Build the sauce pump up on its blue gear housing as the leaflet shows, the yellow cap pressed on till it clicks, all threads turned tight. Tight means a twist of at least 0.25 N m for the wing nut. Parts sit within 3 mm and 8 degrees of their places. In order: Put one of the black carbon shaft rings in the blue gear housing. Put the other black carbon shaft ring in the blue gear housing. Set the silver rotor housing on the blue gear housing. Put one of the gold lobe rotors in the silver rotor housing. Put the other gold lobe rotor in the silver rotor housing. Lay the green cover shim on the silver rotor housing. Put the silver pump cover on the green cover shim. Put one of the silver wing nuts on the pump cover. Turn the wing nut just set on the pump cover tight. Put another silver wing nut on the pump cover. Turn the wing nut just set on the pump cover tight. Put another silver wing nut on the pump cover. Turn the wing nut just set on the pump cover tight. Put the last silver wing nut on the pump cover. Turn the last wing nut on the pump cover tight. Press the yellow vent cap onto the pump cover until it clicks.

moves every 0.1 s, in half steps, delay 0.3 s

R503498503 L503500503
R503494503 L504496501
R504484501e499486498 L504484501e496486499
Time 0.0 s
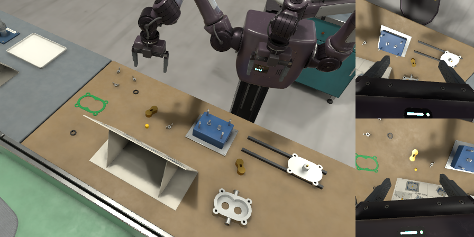C551 R481699470500600500597500477110e517632537 L589685449500600500597500477110e669618474

R502470501e497470497 L501470502e497470497
R501458502e499460498 L501458502e496460499
R503448503e504456495 L503450503e494458507
R503448503e504456495 L504450501e496458507
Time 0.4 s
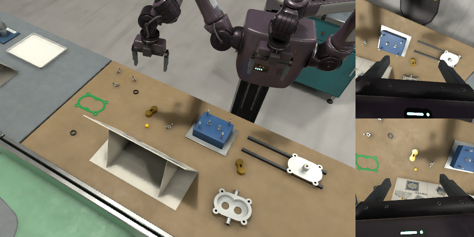C551 R481696470500600500597500477110e517629537 L589681448500600500597500477110e669615474

R504454501e499458496 L504456501e496458501
R504456501e499458496 L503456503e496458499
R502458501e499458498 L503458503e496458499
R501458502e499458498 L503458503e498458499
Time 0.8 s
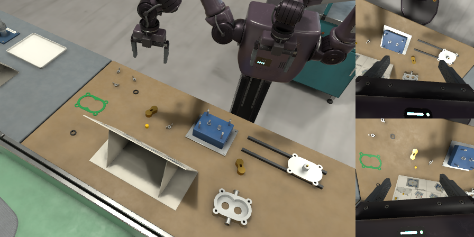C551 R482685470500600500597500477110e518619536 L589671448500600500597500477110e668606475

R503456503e499458498 L504456501e496458499
R504458501e499460498 L504458501e496460499
R504460501e497462497 L503462503e497460497
R503460503e496462499 L503462503e497460497
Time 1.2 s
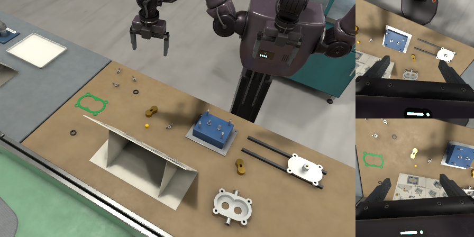C551 R481675470500600500597500477110e518610536 L589660448500600500597500477110e669596476

R503466503e494464500 L504468501e498460491
R504480501e492474500 L504480501e499472489
L503494503
hold
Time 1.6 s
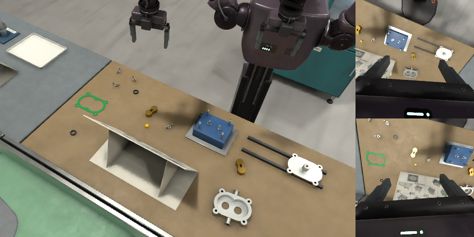C551 R481668470500600500597500477110e518601537 L589653448500600500597500477110e669587475

hold
hold
hold
hold
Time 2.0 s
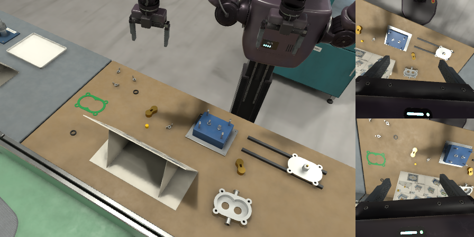C551 R481668470500600500597500477110e517600537 L589653448500600500597500477110e669586474

R501498504
R498502506496498499500
R498506508495498496500
R495510509493496496500
R493512511491496495500
R493516511489494493500
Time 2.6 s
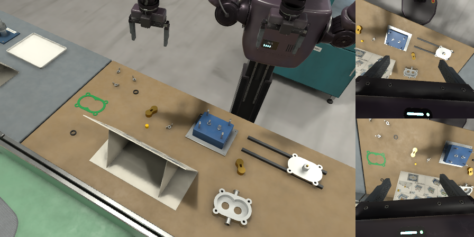C551 R481668471501600499597499477110e516601539 L589653448500600500597500477110e669586474

R493522511488492492500
R494528509484492491500
R495532505482490491500e472548534
R498538499482486489500e467552528
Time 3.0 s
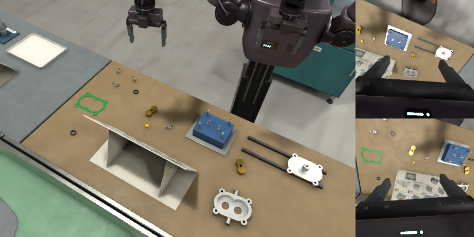C551 R479673473507599490598491482110e513606545 L589653449500600500597500477110e669586474

R504542493480484488500e466558526
R510546486478482488500e466564524
R517550478477478487500e464568517
R524552467476474489500e462572510
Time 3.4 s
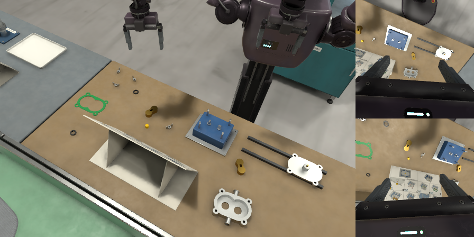C551 R477680473516597479598483492110e507618552 L589652449500600500597500477110e669586474

R535552456474472489500e461576500
R544550446474468489500e460578487
R552546440474464491500e461578477
R560540431473462493500e462574465
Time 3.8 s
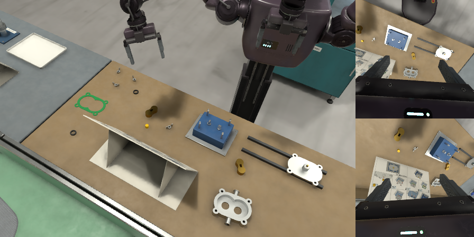C551 R481692466529590467596474514110e499634555 L589653449500600500597500477110e669586474

R572534426475458493500e459570452
R581530425476456498500e465558437
R587524424475452499500e466550428
R592520430477450502500e471542415
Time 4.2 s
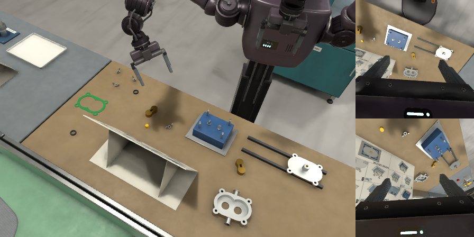C551 R493702452546579460585473545110e490650547 L589653449500600500597500477110e669586474

R595514435478446506500
R594512443480444511500
R588510451482446514500e490496400 Le494500500
R578506459483446518500e499476406
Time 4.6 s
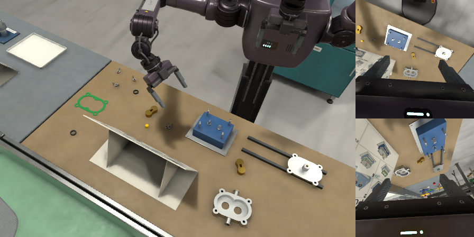C551 R511707435560573467561484577110e484659530 L589653448500600500597500477110e669586474

R568500465483444522500e506460402
R555502472487448525500e513456408
R539500478488452530500e517450422
R524496482487456532500e525442430
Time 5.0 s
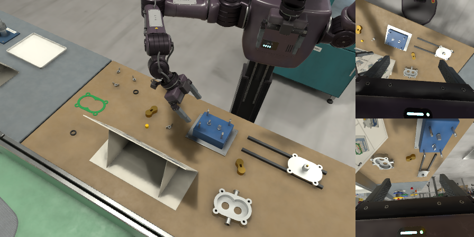C551 R531710423561578486519503598110e483655509 L589653448500600500597500477110e669586474

R511492482489460532500e528436441
R500488485492464531500e533438447
R489486487493466531500e537436456
R480482488493470531500e539436465
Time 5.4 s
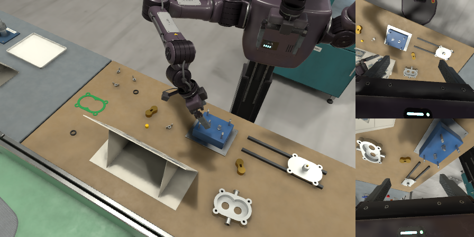C551 R536710419547588496487511599110e488643494 L589653448500600500597500477110e669586474

R476478489493476531500e538440473
R474476491496480528500e537448479
R473476493497482526500e534454482
R475476493498486522500e530460488
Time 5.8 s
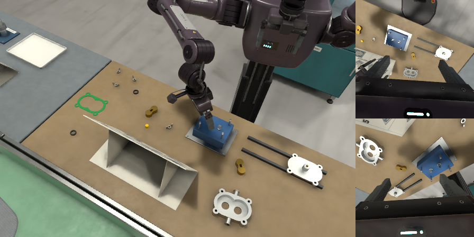C551 R532706415522597501459509591110e496629487 L589653448500600500597500477110e669586474

R478478496497488518500e527468491
R484482498498490516500e522474494
R488486499499494512500e519482493
R494490500e512490493
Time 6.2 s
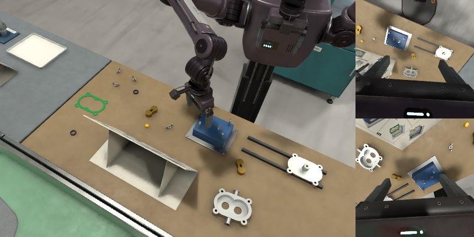C551 R526702413507600501448503586110e502620485 L589653449500600500597500477110e669586474

R499494502499500502500
R501496502499500502500
hold
hold
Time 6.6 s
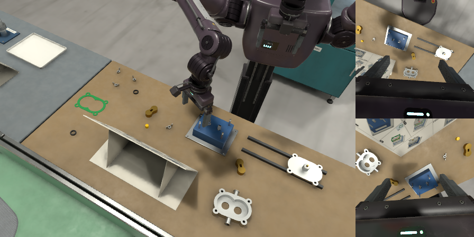C551 R523699413500600500445500583110e504617485 L589653449500600500597500477110e669586474

hold
hold
hold
R505498504
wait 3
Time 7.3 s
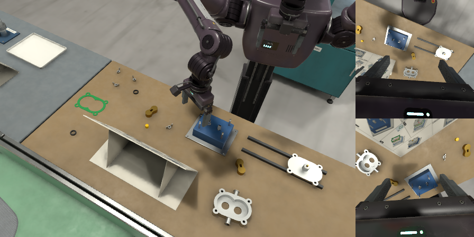C551 R524699413500600500445500583110e505617485 L589653449500600500597500477110e669586474

B500498499
B500493496
R503498503 B500486491
B500478487
B500471483
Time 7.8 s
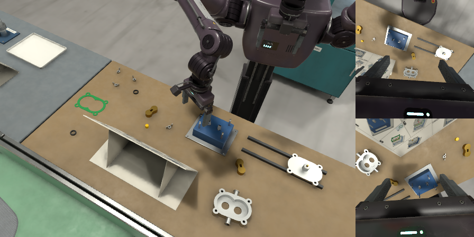C551 R523699414500600500445500584110e503617486 L588653449500600500597500476110e667586474

B500465479
B500460475
B500455472
B500451470
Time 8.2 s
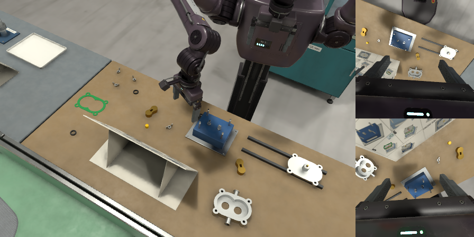C551 R506699421500600500450500586110e490617494 L573653453500600500596500471110e653586475

B500447468
B500444466
R499498504 B500442465
B499442465
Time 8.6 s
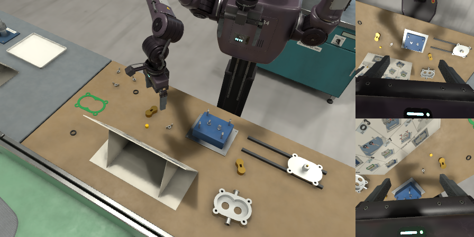C551 R477699437500600500458500591110e467617511 L546653463500600500593500463110e628586477

B499442465
B499443465
B500445466
B500448468
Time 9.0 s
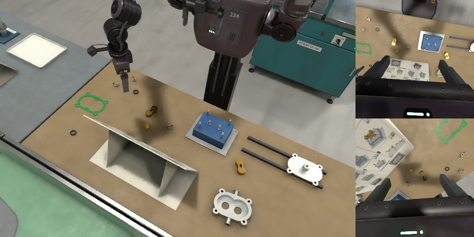C551 R447699457500600500466500594110e443617534 L518653476500600500589500454110e599586483

B500452471
B500456473
B500460476
B500466479
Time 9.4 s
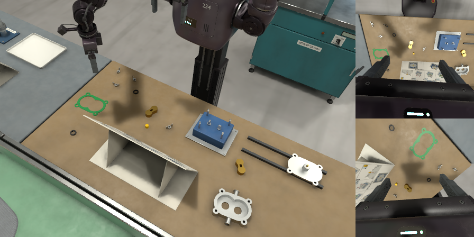C551 R418699481500600500476500597110e423617557 L492653492500600500584500445110e573586490

B500473483
B500480487
B500486492
B500493496
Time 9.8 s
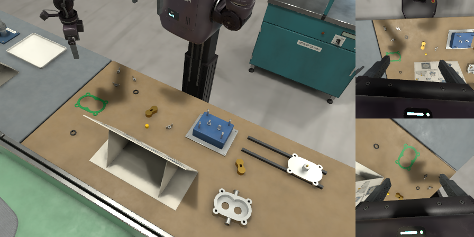C551 R400699499500600500483500599110e411617573 L474653505500600500580500440110e557586497

hold
hold
hold
hold
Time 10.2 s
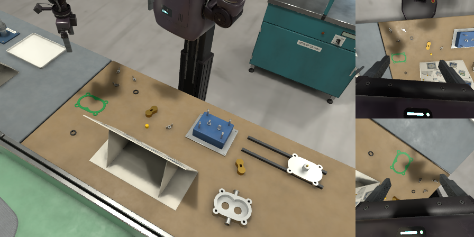C551 R395699505500600500485500599110e408617577 L469653509500600500578500438110e553586499

hold
L499526502500490500460
L498554499500478500460
L499582496500468500460
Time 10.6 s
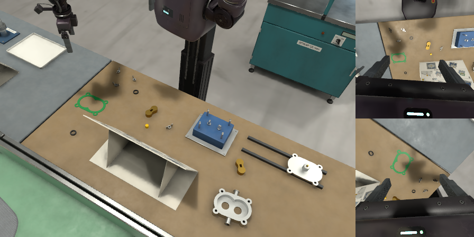C551 R395699504500600500485500599110e408617578 L469653509500600500578500438110e552586499

L495600495499460502460
L495610496499456502461
R504498501 L494612498500454500500
L494612500500454500500
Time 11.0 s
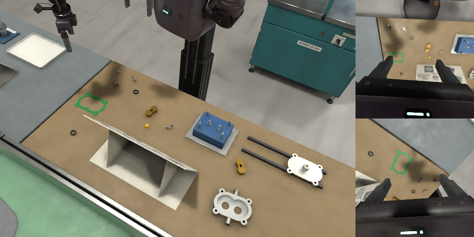C551 R395699504500600500485500599110e408617577 L467670509500600500591500458074e545590487

L494614500499456502500
L494614498499456502500
L495614496499454502500
L495614496499454502500
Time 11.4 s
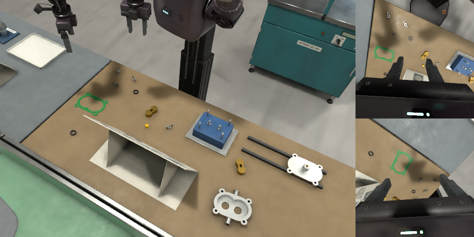C551 R395699504500600500485500599110e408617578 L465692508501600500599499487050e532600477

L493614496499456502500
L492614498500456500500e438566485
L492614498500456500500e441570490
L492612498499456502500e447576490
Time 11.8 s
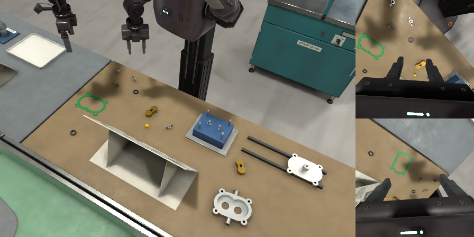C551 R395699504500600500485500599110e408617578 L463717507501600500598500521050e518613471

L494612498499458502500e450582493
L495608496499460502500e458582495
L495598496499464502500
L497576497499472502500e480574488
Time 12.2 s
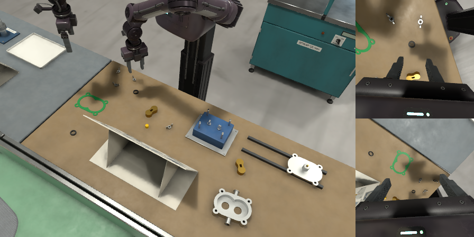C551 R395699505500600500485500599110e408617578 L461746507501600500583499555050e505629469

L499554498499482502500e492564483
L501528498e496538491
hold
hold
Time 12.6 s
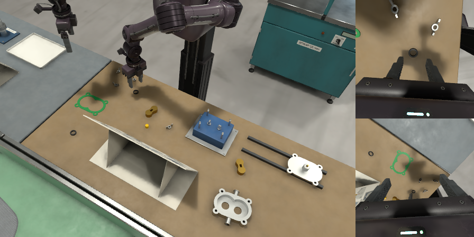C551 R395699504500600500485500599110e408617578 L459764507500600500569500572050e500645468

hold
hold
hold
L506498500
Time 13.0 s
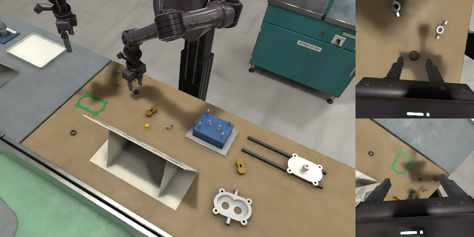C551 R395699504500600500485500599110e408617578 L459765506500600500569500572050e500647467

hold
hold
hold
L500516500
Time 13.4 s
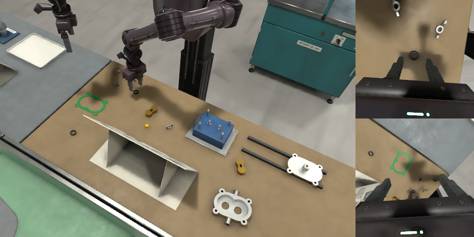C551 R395699504500600500485500599110e408617578 L460765506500600500569500572050e500646467

L499532498e497534495
L501536498e501548490
L502530499500498500495e499542496
L502522499e498524499
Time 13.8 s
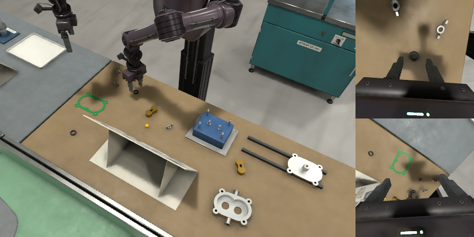C551 R395699505500600500485500599110e408617578 L459769506500600500569500572050e500650467

L502512501e498512501
Le497504503
L503502503500500500495
hold
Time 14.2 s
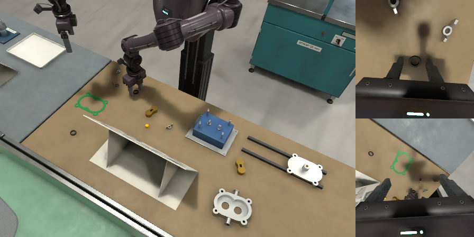C551 R395699504500600500485500599110e408617578 L459773506500600500568500573045e500656466

L504502501502500501495
hold
L502502499500500500495
hold
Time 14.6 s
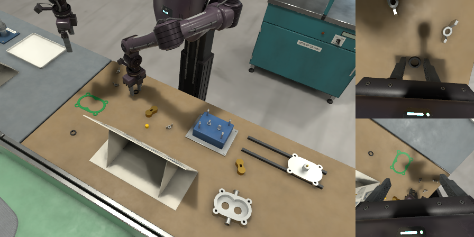C551 R395699505500600500485500599110e408617578 L459773506500600500568500573034e500656466

L504502501500500500495
hold
L504502501500500500495
hold
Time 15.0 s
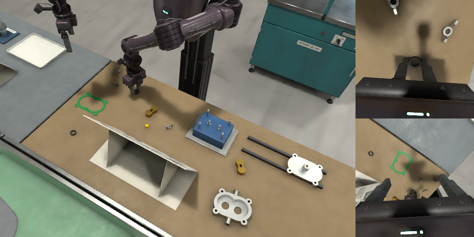C551 R395699504500600500485500599110e408617578 L459773506500600500568500573026e500656466

hold
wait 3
L504484501
L504466501
L504450501
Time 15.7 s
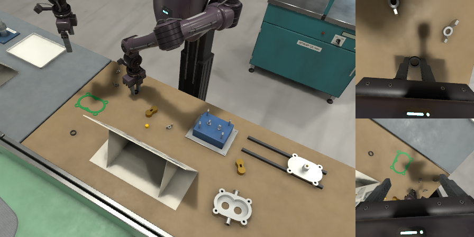C551 R395699504500600500485500599110e408617578 L459773506500600500568500573025e500656466

L504444501
L502450501
L502464501
L504482501
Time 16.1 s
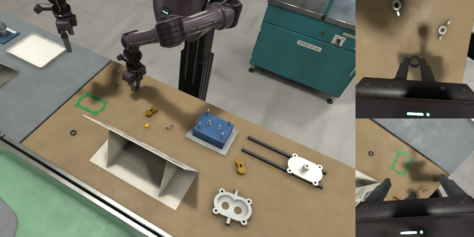C551 R395699504500600500485500599110e408617578 L459764506500600500568500573025e502649465

hold
L502498499
hold
B500501501
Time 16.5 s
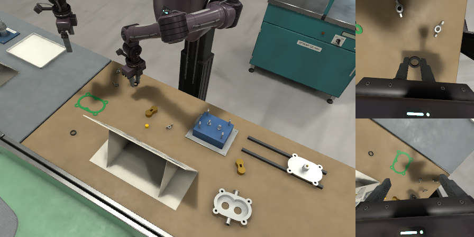C551 R395699504500600500485500599110e408617578 L459759506500600500568500573025e503646464

B502506510
B504514526
B507523543
B509530556
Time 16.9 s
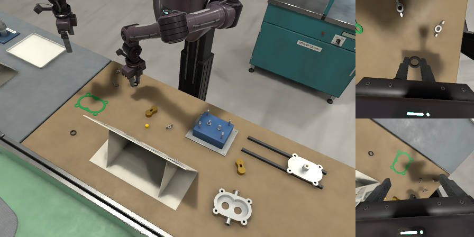C551 R396699503500600500484500599110e408617576 L460759505500600500568500574025e505646463

B510534562
B509534562
B508531555
B507524543
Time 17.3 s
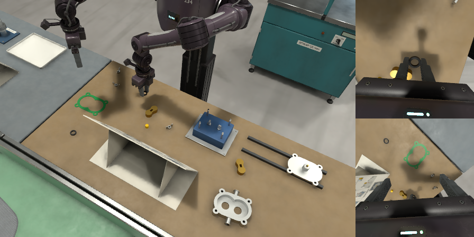C551 R419699467500600500466500594110e416617546 L481759481500600500553500585025e529646451

B504514527
hold
hold
hold
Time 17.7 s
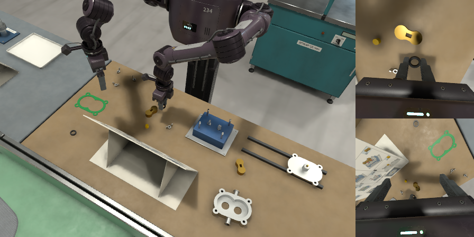C551 R437698449499600500456500590110e425617524 L497759470499600500543500590025e550646444

hold
hold
hold
hold
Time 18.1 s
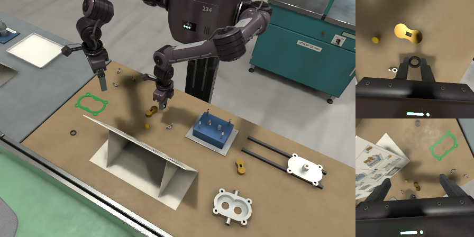C551 R434699451500600500456500590110e425617524 L494759471501600500544500590025e549646444

hold
hold
hold
L516476496500498500500
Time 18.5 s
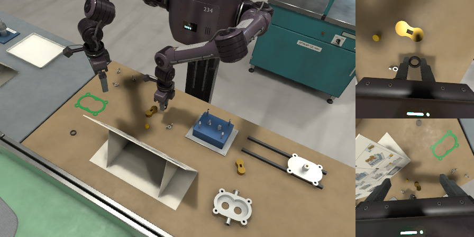C551 R435699450500600500456500590110e425617524 L496759470500600500543500590025e550646444

L535452487500494500500
L561444473500488500500
L585446463500482500500
L599454457500478500500
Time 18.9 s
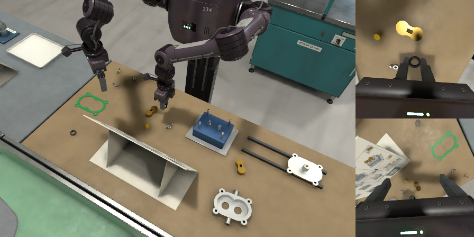C551 R434699450500600500456500590110e425617524 L498754469500600500542500591025e554643442

L604462454500478500500
L606470452501478498500
L607476450501476498500e619480504
L609482451501476498500e619486514
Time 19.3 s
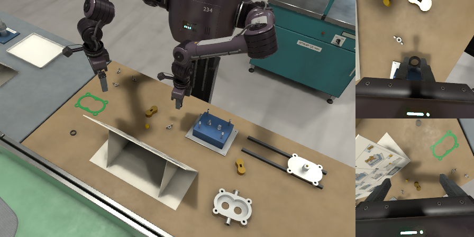C551 R435699450500600500456500590110e425617524 L518744460499600500527500596025e577635437

L608490453500476500500e621502521
L606500454500478500500e622530523
L597510458500480500500e612550524
L571522470499484498500e574552516
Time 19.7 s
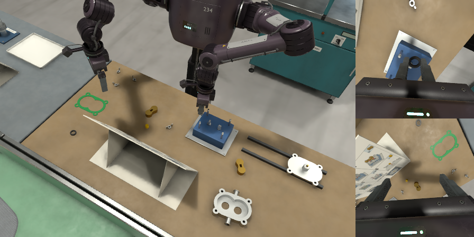C551 R435699450500600500456500590110e425617524 L541740449500600500509500600025e605633440

L542530482499490498500
L517520492
L502504499
hold
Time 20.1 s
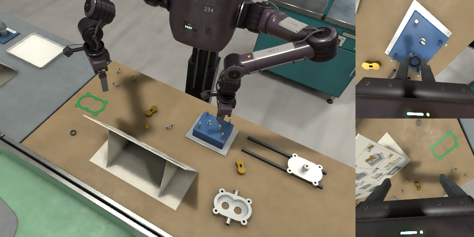C551 R435699450500600500456500590110e425618524 L558745441500600500497500600025e623643444

hold
hold
hold
L500506500
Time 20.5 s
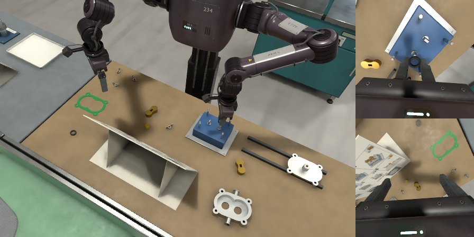C551 R435699450500600500456500590110e425617524 L558745441501600500497500600025e624643444

L501516498e500520494
L500524500e502530492
L500528500
L502530501
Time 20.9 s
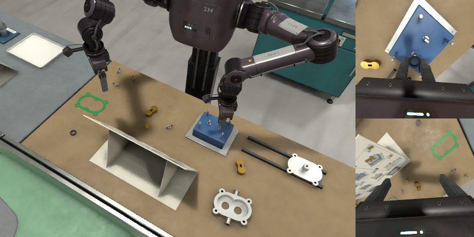C551 R435699450500600500456500590110e425617524 L558747441501600500497500600025e623645444

L501530502
L499530502e500526494
L499526502e499532496
L501520502
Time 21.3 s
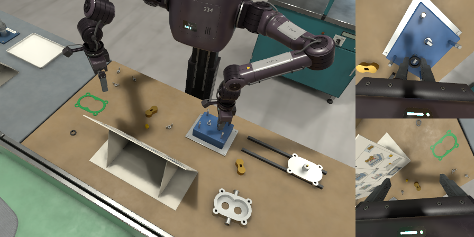C551 R435699450500600500456500590110e425617524 L558755441501600500497500600025e622649442

L501512502
hold
hold
hold
